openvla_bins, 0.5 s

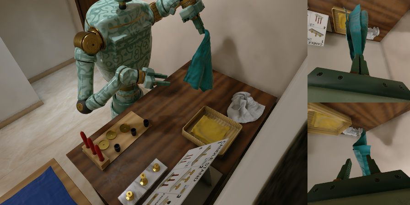R 62 -112 969, 93 7 35, -20 -70 68, 45. L 213 -318 852, 53 75 39, 61 -66 44, 2. Base. Camera 897, -2 -69 -72

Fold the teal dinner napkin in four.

139 126 131 128 128 128 90 128 128 128 128 128 128 6 128 128 128
